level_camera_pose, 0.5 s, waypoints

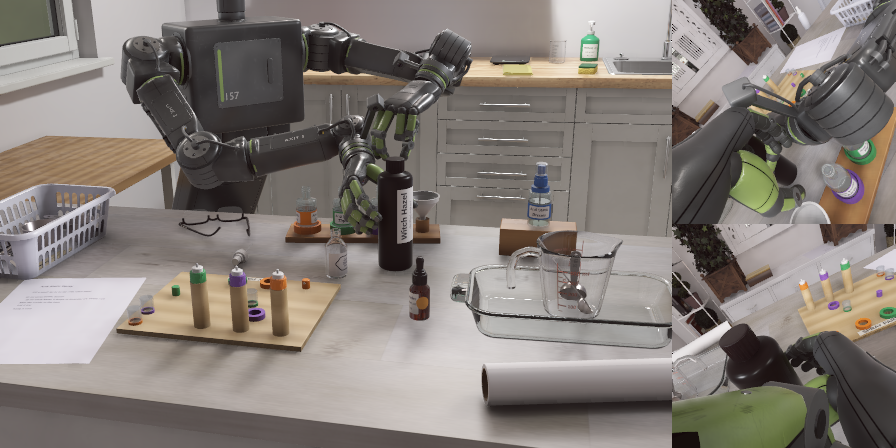R 84 412 1268, 65 50 -58, -67 1 -74, 84, tips 15 -3 124, 21 97 126, 4 97 125, -13 97 122, -28 96 107. L 96 346 1404, -15 98 -15, 70 21 69, 46, tips 15 -16 124, 24 -77 125, 6 -78 125, -10 -41 66, -21 -39 60. Base. Camera 512, -1 32 95, 100 3 0
R521603567565550442433501426084t500500500i500500500m500500500r500500500l500500500 L524587601485598485570521569046t500500500i500500500m500500500r500500500l500500500 B500500500

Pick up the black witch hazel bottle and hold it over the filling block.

R522604566565550442433501426083t500503500i500498500m500498500r500498500l500498501 Lt500499500i501498500l500501500
